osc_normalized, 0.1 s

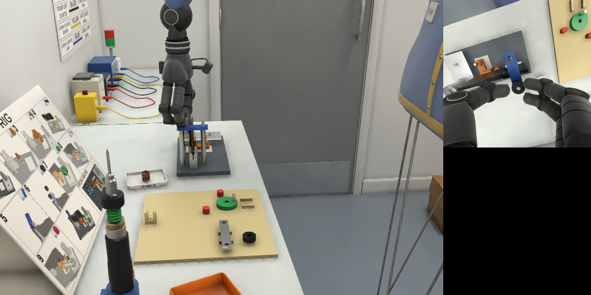R 726 -134 139, 0 1 -100, 26 96 1, 23, tips 0 -24 159, 15 21 161, -15 22 162. Camera 622 989 520, 0 -93 -38, -100 0 -1

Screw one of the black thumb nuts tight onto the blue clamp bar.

[-0.001, 0.006, 0.029, 0.001, 0.001, 0.014, 0.67, 0.000, 0.000, 0.000, 0.000, 0.000, 0.000, 0.000, 0.000, 0.000]
